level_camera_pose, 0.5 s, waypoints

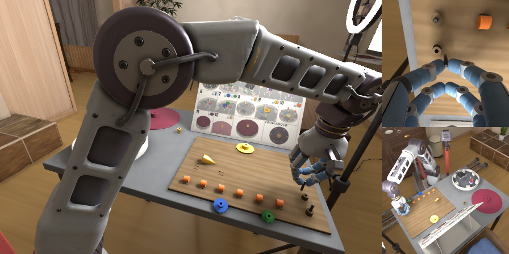R 316 339 382, 4 99 14, -98 0 22, 1, tips 18 -7 147, 18 10 147, -18 5 146, -18 -7 146. Base. Camera 1168, 2 48 88, 100 -5 0
R579585346504599514402500522001t500500500i500500500m500500500r500500500 B500500500

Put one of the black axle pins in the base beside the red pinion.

R536576364499599512401501483000t500505498i500492497m500495498r500504498
